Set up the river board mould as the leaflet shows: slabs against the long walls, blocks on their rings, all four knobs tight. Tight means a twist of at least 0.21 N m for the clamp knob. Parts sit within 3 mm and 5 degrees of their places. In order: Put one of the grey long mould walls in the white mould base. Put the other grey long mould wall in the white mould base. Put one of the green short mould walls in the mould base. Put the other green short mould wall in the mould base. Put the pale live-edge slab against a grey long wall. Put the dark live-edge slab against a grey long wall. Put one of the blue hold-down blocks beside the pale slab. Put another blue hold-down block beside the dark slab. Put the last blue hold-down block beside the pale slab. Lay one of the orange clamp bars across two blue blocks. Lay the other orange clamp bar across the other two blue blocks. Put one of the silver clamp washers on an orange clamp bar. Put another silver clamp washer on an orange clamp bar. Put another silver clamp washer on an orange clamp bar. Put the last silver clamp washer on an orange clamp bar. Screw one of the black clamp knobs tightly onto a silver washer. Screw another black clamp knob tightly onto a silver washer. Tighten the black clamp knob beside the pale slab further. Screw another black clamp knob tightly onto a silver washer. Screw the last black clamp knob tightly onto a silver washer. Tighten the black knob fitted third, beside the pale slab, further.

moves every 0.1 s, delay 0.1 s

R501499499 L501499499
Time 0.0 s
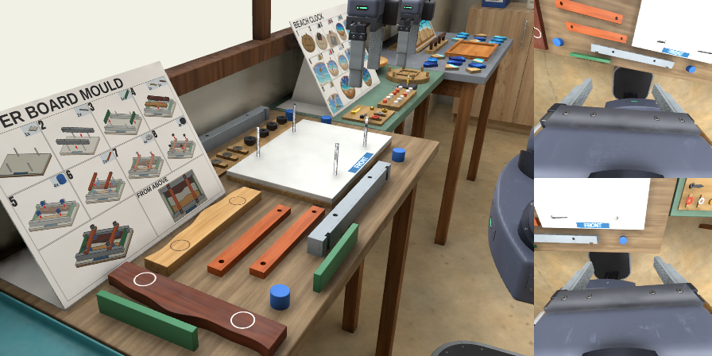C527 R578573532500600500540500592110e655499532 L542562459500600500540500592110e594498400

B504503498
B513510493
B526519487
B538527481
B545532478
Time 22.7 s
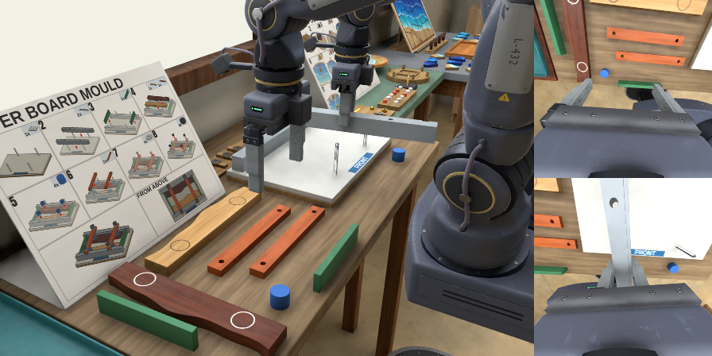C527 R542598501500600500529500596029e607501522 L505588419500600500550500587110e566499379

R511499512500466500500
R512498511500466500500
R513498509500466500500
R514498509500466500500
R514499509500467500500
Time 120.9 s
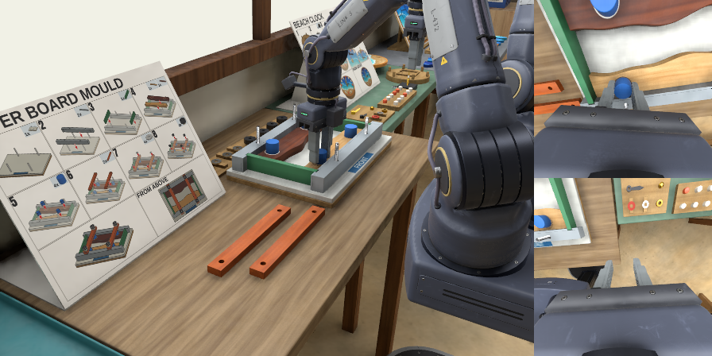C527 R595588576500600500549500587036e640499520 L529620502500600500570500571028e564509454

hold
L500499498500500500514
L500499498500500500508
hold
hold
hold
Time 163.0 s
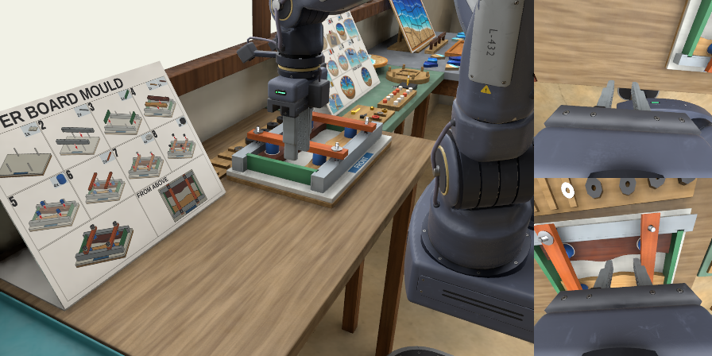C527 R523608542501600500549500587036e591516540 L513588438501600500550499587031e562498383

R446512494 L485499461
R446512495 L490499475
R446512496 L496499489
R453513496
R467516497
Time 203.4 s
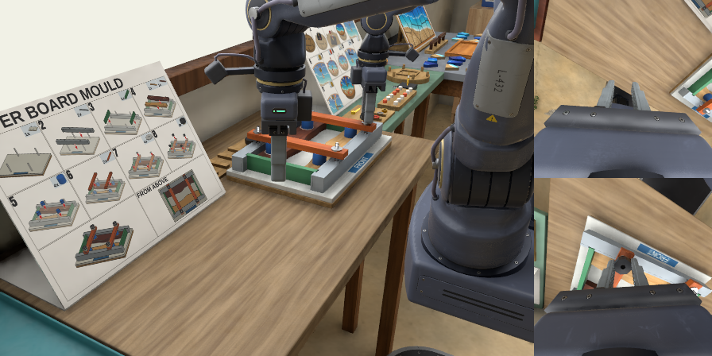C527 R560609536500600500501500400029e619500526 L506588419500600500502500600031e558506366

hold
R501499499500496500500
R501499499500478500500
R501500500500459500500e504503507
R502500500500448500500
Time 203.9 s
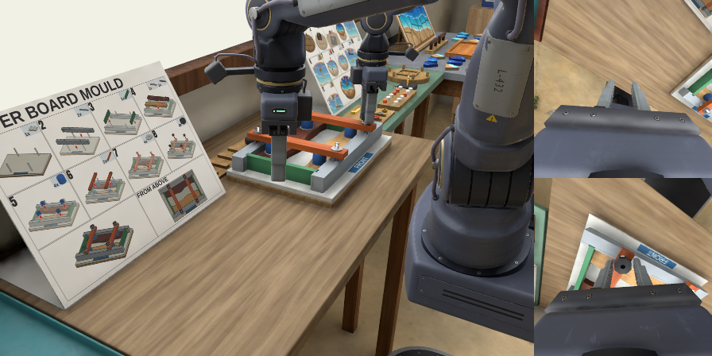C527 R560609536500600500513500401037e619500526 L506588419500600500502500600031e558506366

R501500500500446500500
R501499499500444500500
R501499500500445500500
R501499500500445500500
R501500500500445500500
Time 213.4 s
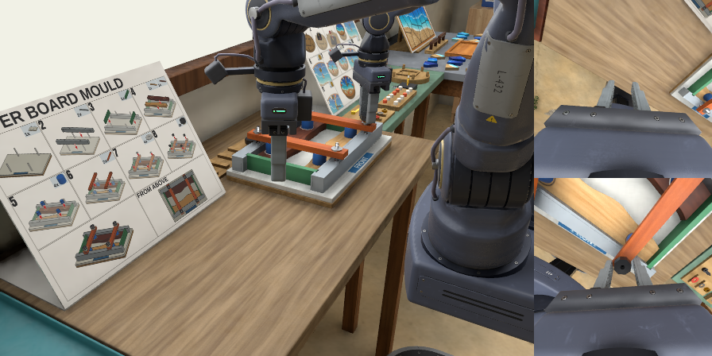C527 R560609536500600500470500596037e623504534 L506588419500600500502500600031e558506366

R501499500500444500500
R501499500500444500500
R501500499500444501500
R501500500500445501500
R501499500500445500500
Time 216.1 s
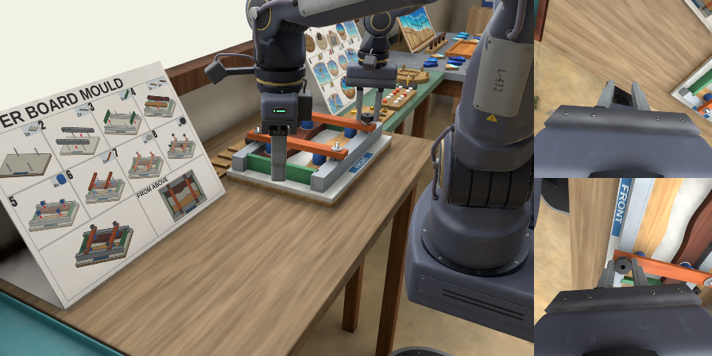C527 R560609536500600500404500527029e624505538 L506588420500600500502500600031e558506366

R500499499500556500500
R500499500500556500500
R500499500500555500500
R500499500500555500500
R500499500500556500500
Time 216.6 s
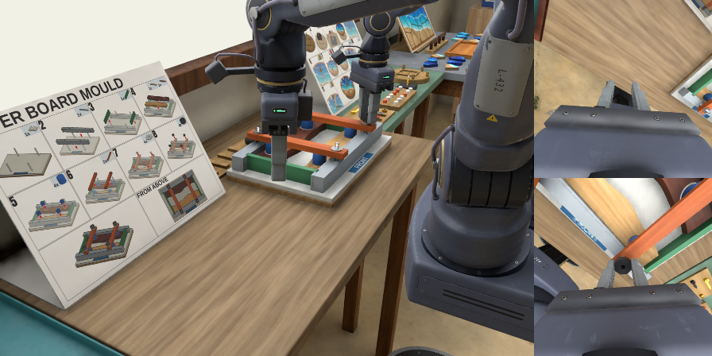C527 R560609536500600500469500595029e623504534 L506588419500600500502500600031e558506366

R500499500500556500500
R500499500500555500500
R500499500500555500500
R500499500500555500500e499500498
R500499500500555500500
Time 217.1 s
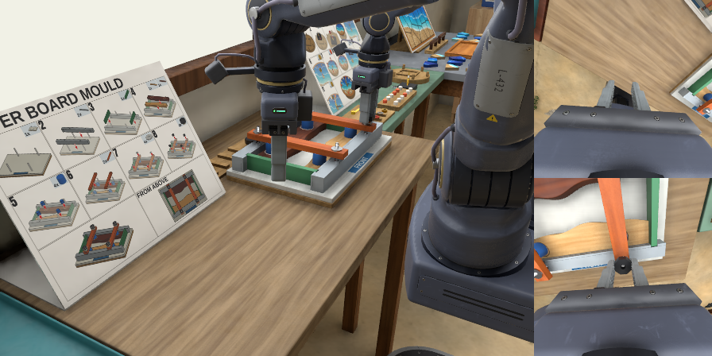C527 R560610536500600500563500578029e621502532 L506588419500600500502500600031e559506366

R500499500500556500500
R500499500500555500500
R500499500500555500500
R501499500500555500500
R501499500500555500500
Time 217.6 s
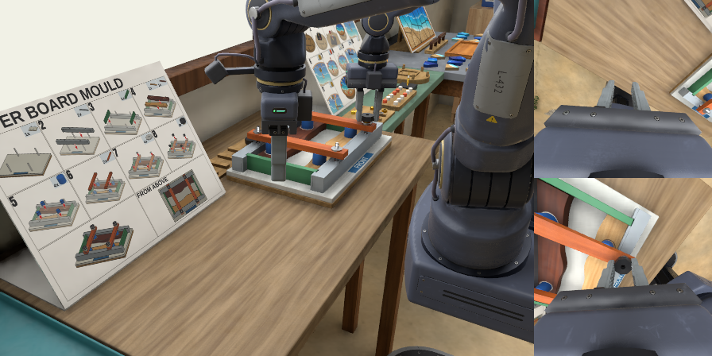C527 R560610536500600500600500491029e620502530 L506588419500600500502500600031e558506366

R501499500500556500500
R501499500500555500500
R501499500500556500500
R501499500500556500500
R501499500500552500500
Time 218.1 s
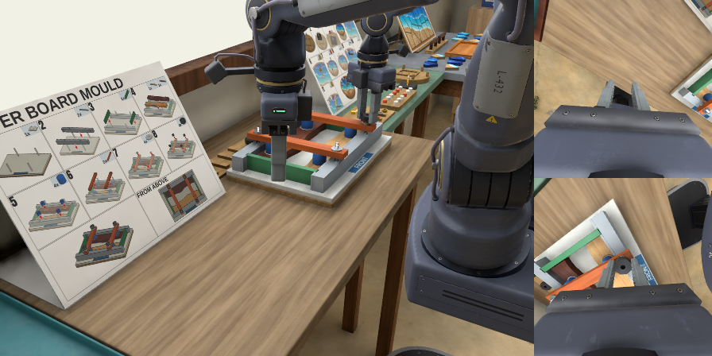C527 R560610536500600500548500412029e619501527 L506588419500600500502500600031e558506366

R501499500500533500500
hold
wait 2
R501499500500500500515
R501499500500500500508
hold
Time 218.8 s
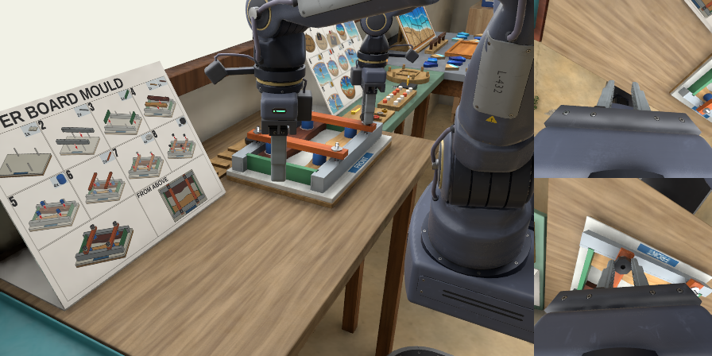C527 R560610536500600500500500400029e619500526 L506588419500600500502500600031e558506366

hold
hold
hold
R501495499
R500487499500498500500
R497480499501489500503
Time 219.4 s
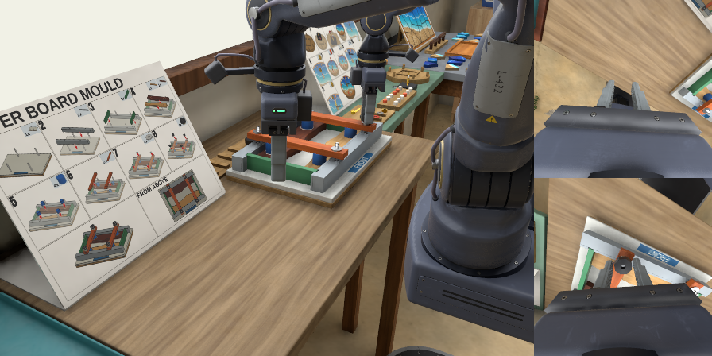C527 R560609536500600500500500400037e619500526 L506588419500600500502500600031e558506366

R491478498501474501500
R485483497500461500500
R481491496500452500500
R480498496500449500500
R480500496500447500500e484506511
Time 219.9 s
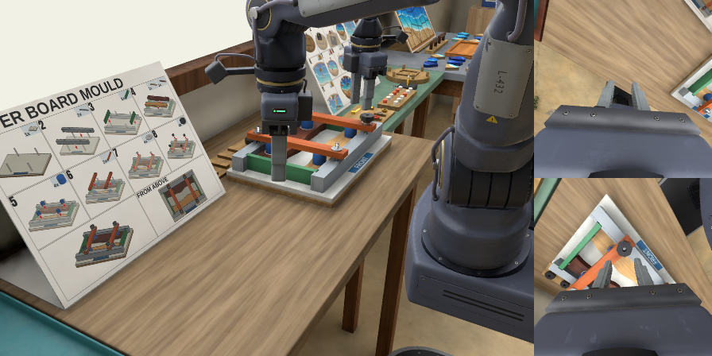C527 R554601535500600500548500412040e620500525 L506588419500600500502500600031e558506366

R480500496500447500500
R479499497500446500500
R477499498500446500500
R476499500500447500500
R475500502500448500500
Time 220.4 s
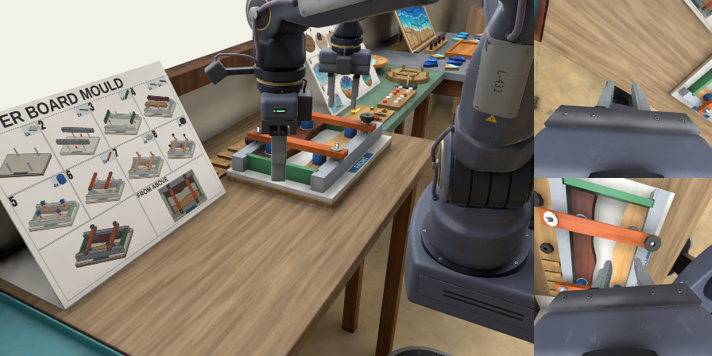C527 R543601533500600500599500488040e611503531 L506588419500600500502500600031e558506366

R473500503500446500500
R472500505500446500500
R471499507500446500500e478518517
R469499508500446500500e477521518
R468499509500448501500
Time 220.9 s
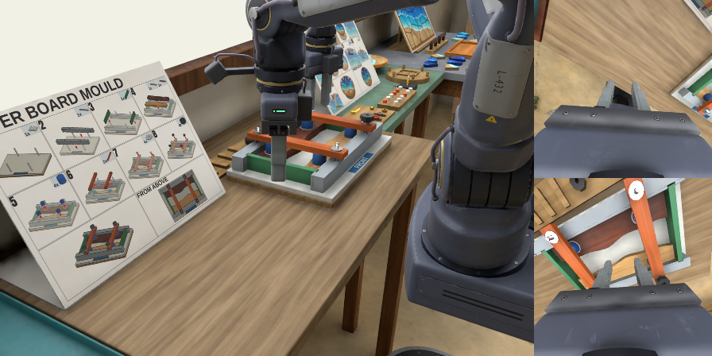C527 R528601535500600500568500573040e600510537 L506588419500600500502500600031e558506366

R467500511500448501500
R466500513500447500500
R465500513500447500500
R463499514500446500500
R463501515500447501500
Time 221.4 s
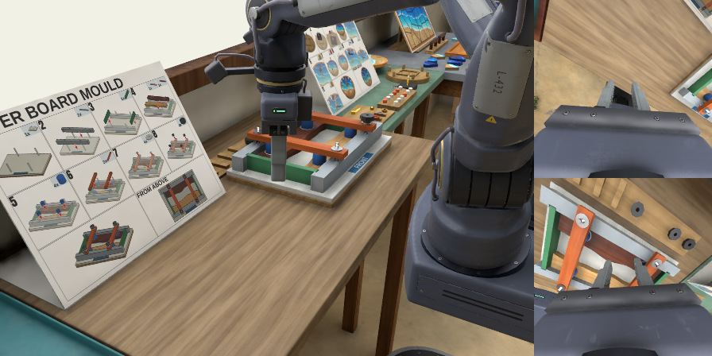C527 R510601541500600500481500598040e586523544 L506588419500600500502500600031e558506366

R462504515500446501500
R466514514501452501500
R474528510501462501500
R484536507501475501500e482531505
R493536504500488501500e490523506
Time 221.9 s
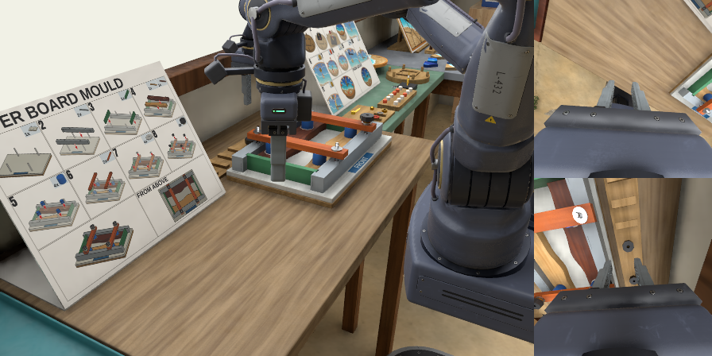C527 R493607547500600500414500550040e570539544 L506588419500600500502500600031e558506366

R498528501500495501500e495514504
R501515500e497507502
R501505500
R501501500
hold
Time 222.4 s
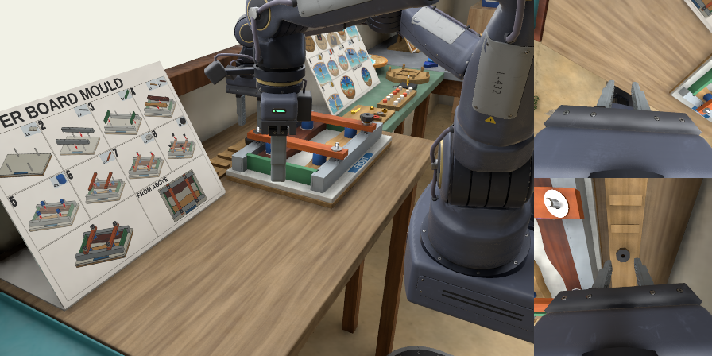C527 R490619548500600500408500540040e568546546 L506588419500600500502500600031e558506366

hold
hold
R501505499500501500500
R501511499500502500500
R500518499
R500522500500502500500
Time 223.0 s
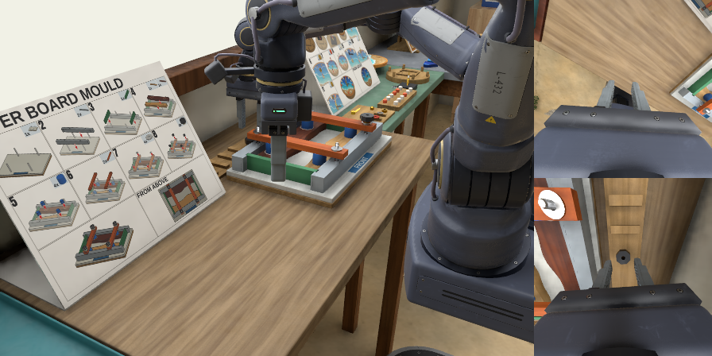C527 R490621548500600500409500541040e568547547 L506588419500600500502500600031e558506366

R501521500
R501515500500500500460
R501507499
hold
hold
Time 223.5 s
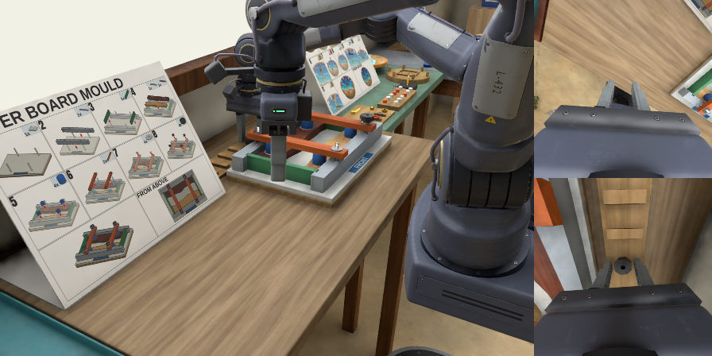C527 R490630548500600500409500542040e566551547 L506588419500600500502500600031e558506366

hold
hold
R501498500
R501492500
R501483500
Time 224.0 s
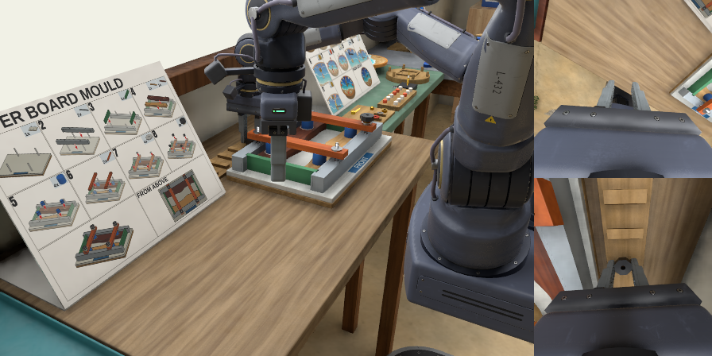C527 R490630548500600500409500542029e566551547 L506588419500600500502500600031e558506366

R501467500
R501455500
R505446501500497500500
R512449503500492500500
R523457505500483500500e523478508
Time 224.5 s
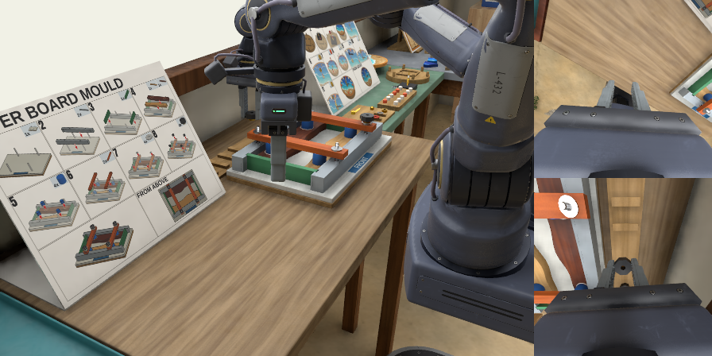C527 R491610548500600500408500540029e569543545 L506588419500600500502500600031e558506366

R533470508500475500500
R538484510500471500500
R540493511500470500500
R540498510500470499500
R538500510500471499500
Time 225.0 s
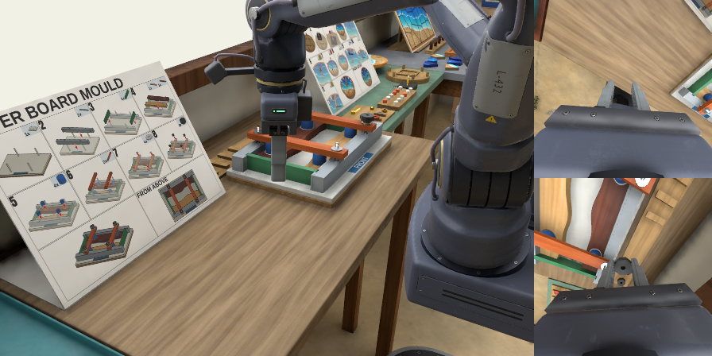C527 R508599553499600500400499495029e585532552 L506588419500600500502500600031e558506366

R531503507500476499500
R522507505499483500500
R511508503499491500500
R505507501
R501504499
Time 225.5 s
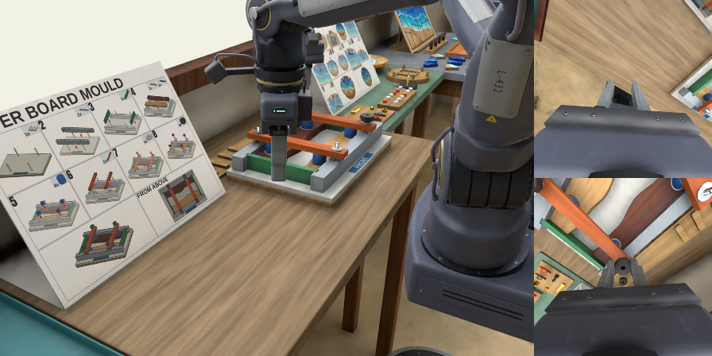C527 R520602556500600500407500464029e597529557 L506588420500600500502500600031e558506366

R501503499
hold
hold
hold
R499501504
R497503507
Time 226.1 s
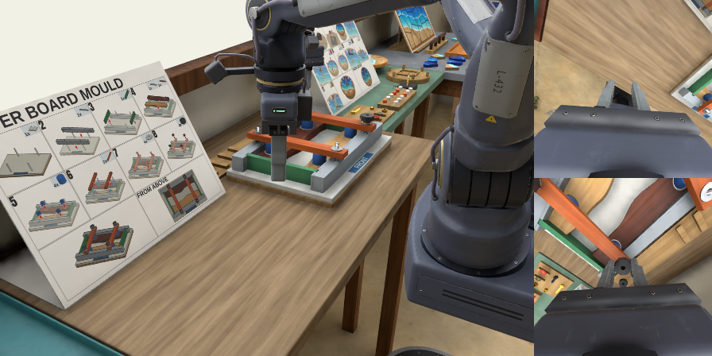C527 R520603556500600500407500464029e597529557 L506588420500600500502500600031e558506366

R496504509
R497504508
R498503505
R500503502
R500503500
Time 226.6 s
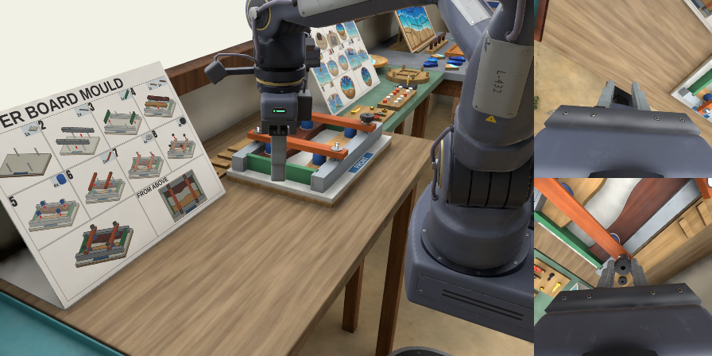C527 R518605560500600500407500464029e595532558 L506588420500600500502500600031e558506366

R501504499
R501505499
R501505500
R501504500
R501503500
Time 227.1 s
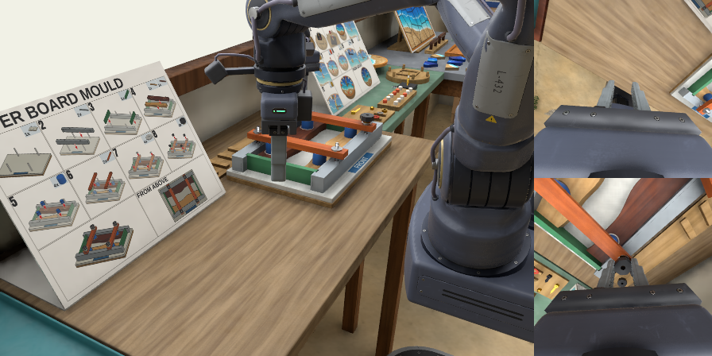C527 R518608560500600500407500464029e594533558 L506588419500600500502500600031e558506366

hold
hold
R500500500501523500500e499499499
R500500500501545500500
R500499500501557500500
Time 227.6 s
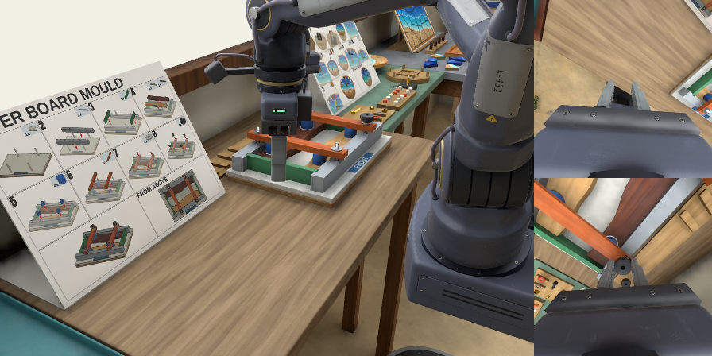C527 R518609560500600500401500484029e594533558 L506588419500600500502500600031e558506366

R500499500501558500500
R500499500501559500500
R500499500500557500500
R501499500500557500500e497494492
R501499500501559500500
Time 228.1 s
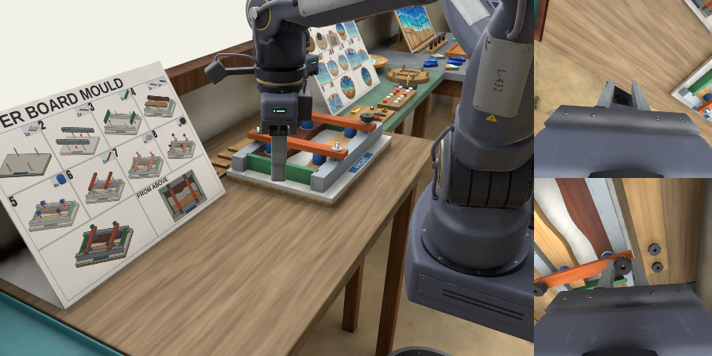C527 R518609560500600500435500576029e593528554 L506588420500600500502500600031e558506366

R501499500500557500500
R501499500500558500500
R501499500500558500500
R501499500500558500500e495494492
R501499500500558500500
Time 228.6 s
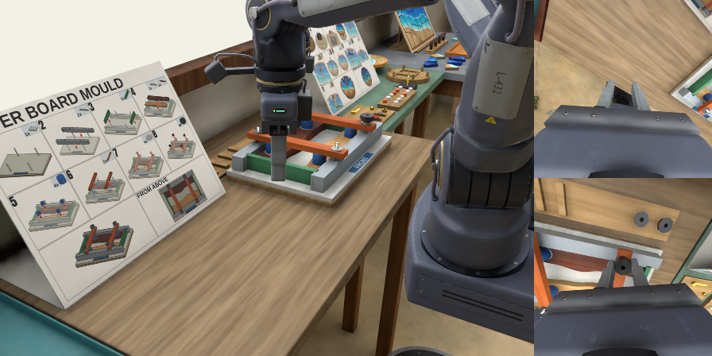C527 R518609560500600500521500598029e591524548 L506588420500600500502500600031e558506366

R501499500500558500500
R501499500500559500500
R501499499500559500500
R501499499500558500500
R501499499500558500500e495496491
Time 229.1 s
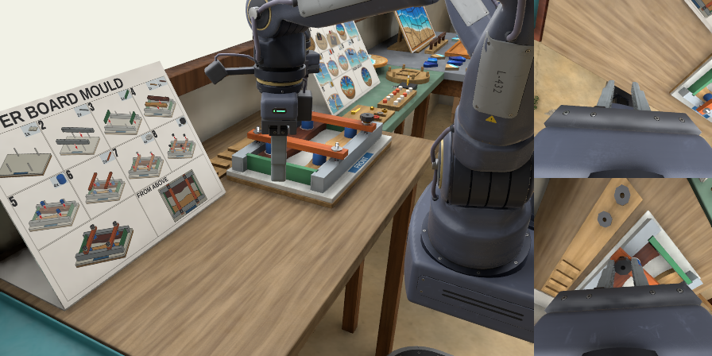C527 R518609560500600500597500522029e589520543 L506588420500600500502500600031e558506366

R501499499500558500500
R501499499500558500500
R501499499500558500500
R501499499500558500500
R500499499500557500500
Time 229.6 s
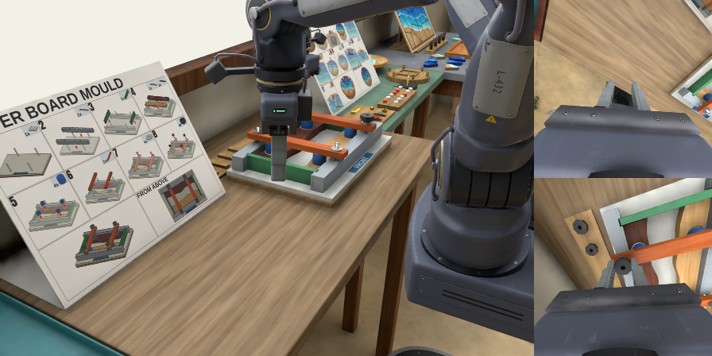C527 R518609560500600500569500428029e586518537 L506588420500600500502500600031e558506366

R500499499500558500500
R500499499500558500500e494498490
R500499499500554500500
R500499499500536501500e494498490
hold
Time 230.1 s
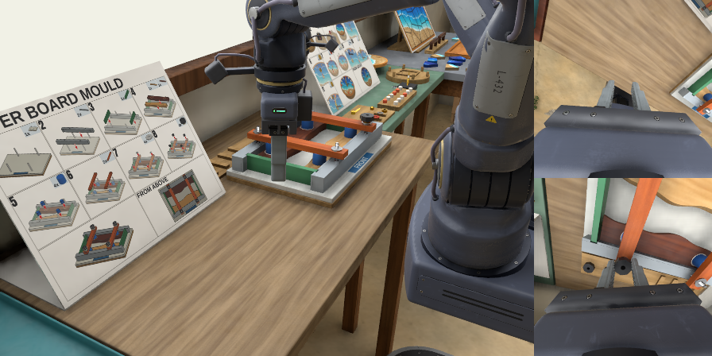C527 R518609560500600500479500402029e583516531 L506588420500600500502500600031e558506366

hold
hold
R500499499500500500514
R500499499500500500508
hold
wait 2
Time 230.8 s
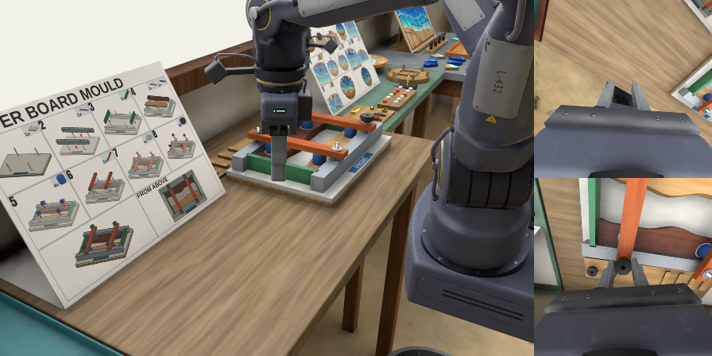C527 R518609560500600500473500404034e581516529 L506588420500600500502500600031e558506366

hold
R502500501500488501500
R502500501500467501500
R501499501500451500500
R501499500500445500500
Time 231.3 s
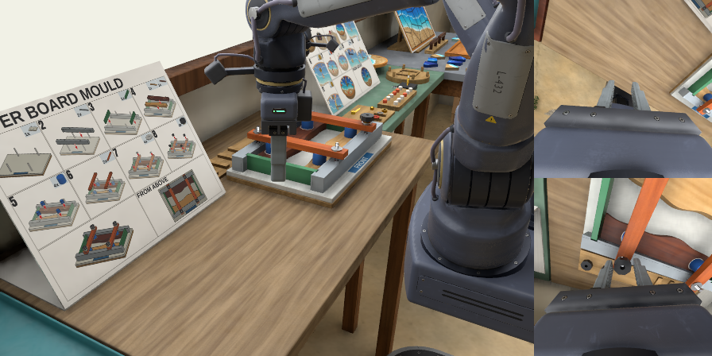C527 R518609560500600500502500400037e583516531 L506588419500600500502500600031e558506366

R501499500500444500500
R501500500500445500500
R500499500500444500500
R501500500500445500500
R501499500500444500500
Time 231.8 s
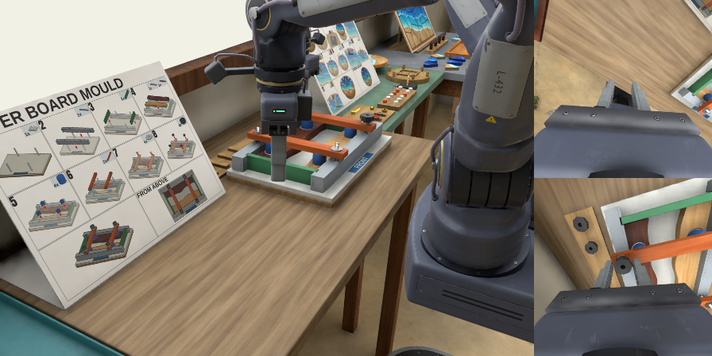C527 R518609560500600500584500446037e585517536 L506588419500600500502500600031e558506366

R501499500500445500500e506507514
R500499500500445500500
R501500500500445500500
R501500500500445500500
R501500500500445500500
